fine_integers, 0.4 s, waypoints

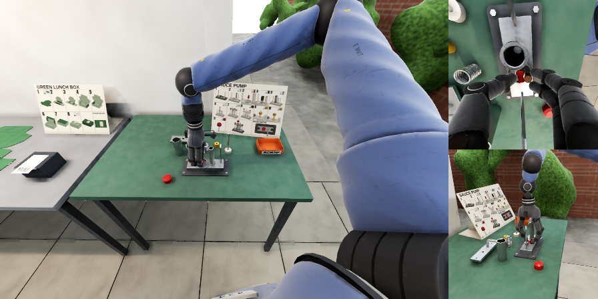R 674 -116 66, -3 1 -100, -87 49 4, 24, tips 0 -24 177, 15 23 178, -15 23 178. Camera 135 -35 609, 69 -26 -67, -36 -93 0
67427,-11592,6557,15742,-26921,-448,2431,0,-2390,17695,1517,2297,17813,-1517,2283,17818

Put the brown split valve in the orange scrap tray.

66108,-11836,6332,9355,-29999,-33,2467,0,-2385,17701,1517,2284,17818,-1517,2320,17821
